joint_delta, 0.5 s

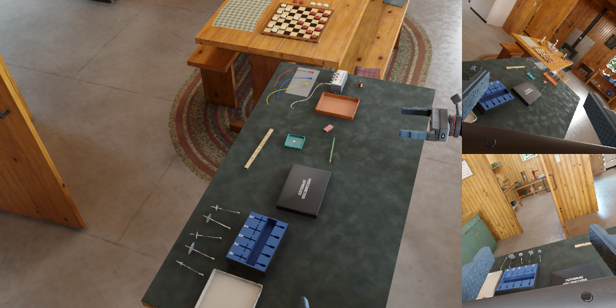R joints -19 40 56 141 -120 54 15, 507 -604 438, 100 -1 -7, -2 -99 -13, 110. L joints 40 34 -22 119 -89 51 2, 742 82 445, 34 -94 -7, -86 -34 39, 110. Torso joints 710. Camera 623 555 1471, 26 -64 -72, -96 -28 -9

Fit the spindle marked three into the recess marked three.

R499499500500500499499500 L499500500500500500500500 T505
